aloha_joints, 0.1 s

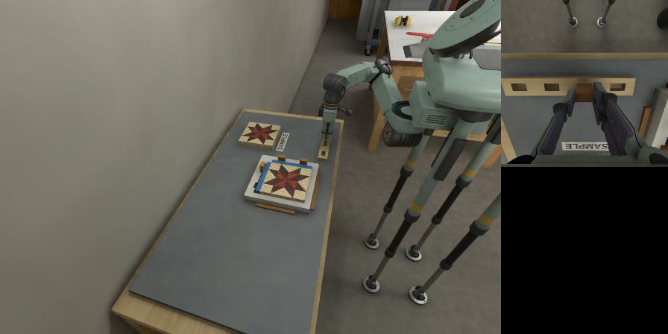R joints 77 103 -62 136 -60 99 -115, 509 -26 929, -1 0 -100, 0 100 0, 29. Torso joints 585. Base. Camera 479 987 1647, 28 -68 -68, -94 -32 -7
[1.346, 1.799, -1.076, 2.380, -1.047, 1.733, -2.005, 0.24, 0.585, 0.000, 0.000, 0.000]

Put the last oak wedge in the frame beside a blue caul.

[1.304, 1.861, -1.014, 2.297, -0.969, 1.758, -2.002, 0.17, 0.586, 0.000, 0.000, 0.000]
